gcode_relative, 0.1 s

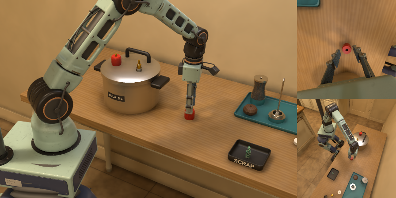R 419 -363 60, 0 1 -100, -100 3 0, 50. Camera -884 -498 919, 82 19 -54, 22 -98 -1

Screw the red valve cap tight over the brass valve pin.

G91 G1 X-0.7 Y0.4 Z-6.3
